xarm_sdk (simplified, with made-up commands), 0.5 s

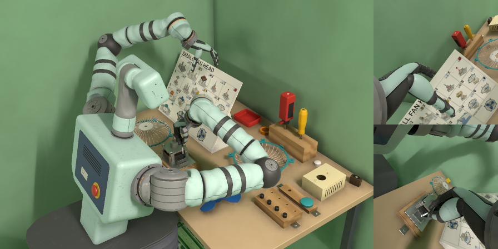R 341 61 137, 0 0 -100, -13 99 0, 1, tips 13 32 105, 20 46 105, 5 46 105. L 554 222 312, 0 0 -100, -99 17 0, 81, tips 13 10 103, 18 -89 104, 3 -90 105. Base. Camera -285 -1021 1006, 43 72 -54, 84 -54 -5
right.set_servo_cartesian([340.8, 61.5, 137.1, -179.9, -0.2, -172.5])
right.set_gripper_position(12)
right.move_thumb(13.0, 32.5, 104.5)
right.move_index(19.9, 46.4, 105.4)
right.move_middle(5.2, 46.1, 104.8)
left.set_servo_cartesian([553.9, 221.8, 312.3, -179.8, -0.1, -99.8])
left.set_gripper_position(850)
left.move_thumb(12.7, 10.3, 103.3)
left.move_index(17.8, -89.0, 104.3)
left.move_middle(3.4, -89.5, 105.3)
base.move(0.0, 0.0, 0.0)

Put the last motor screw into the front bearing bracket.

right.set_servo_cartesian([321.1, 109.7, 128.9, -180.8, 0.1, -170.5])
right.set_gripper_position(0)
right.move_thumb(12.0, 36.5, 103.5)
right.move_index(19.4, 44.5, 105.0)
right.move_middle(5.1, 44.6, 104.1)
left.set_servo_cartesian([553.8, 221.9, 312.4, -179.8, -0.1, -99.8])
base.move(0.1, -0.1, 0.0)
